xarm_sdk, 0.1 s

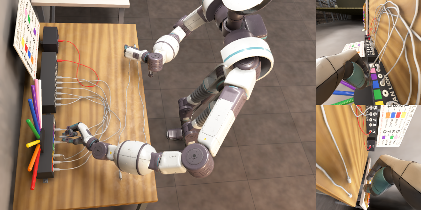R 463 -272 87, -5 -87 -50, 99 -12 12, 6, tips 21 39 153, 24 77 155, 9 54 93. L 841 303 104, 86 -10 -50, 1 99 -16, 0, tips 20 -43 154, 24 -70 156, 9 -56 79. Base. Camera 693 1027 1608, -19 -50 -85, -98 13 15
right.set_servo_cartesian([463.2, -272.1, 87.4, 166.9, 59.2, 71.8])
right.set_gripper_position(41)
right.move_thumb(21.4, 39.2, 153.5)
right.move_index(23.6, 76.7, 155.2)
right.move_middle(8.9, 54.0, 92.8)
left.set_servo_cartesian([840.5, 303.0, 104.4, -161.7, 58.5, -165.1])
left.set_gripper_position(0)
left.move_thumb(20.3, -42.6, 154.1)
left.move_index(24.2, -69.5, 155.9)
left.move_middle(8.8, -55.6, 78.7)
base.move(0.0, 0.0, 0.0)

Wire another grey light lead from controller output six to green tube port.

right.set_servo_cartesian([463.2, -272.1, 86.6, 167.0, 59.2, 71.9])
right.set_gripper_position(38)
right.move_thumb(20.9, 39.1, 153.8)
right.move_middle(8.9, 54.1, 93.0)
left.set_servo_cartesian([840.5, 333.2, 89.3, -164.7, 58.4, -167.6])
left.move_thumb(24.7, -55.7, 150.1)
left.move_index(26.3, -58.0, 151.7)
left.move_middle(8.8, -55.6, 78.6)
base.move(0.2, 0.0, 0.0)
